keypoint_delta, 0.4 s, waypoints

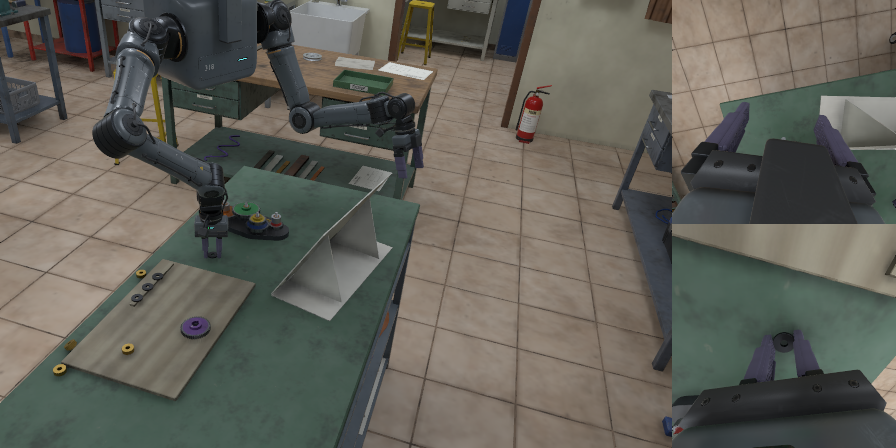R -295 1019 1385, 0 100 0, -99 0 -12, 28. L 311 805 1622, 27 94 -21, -61 0 -79, 94. Base. Camera 1031, 4 54 84, 100 -8 0

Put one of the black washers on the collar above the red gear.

R503430502472501497528501504 L500500500 B500500500
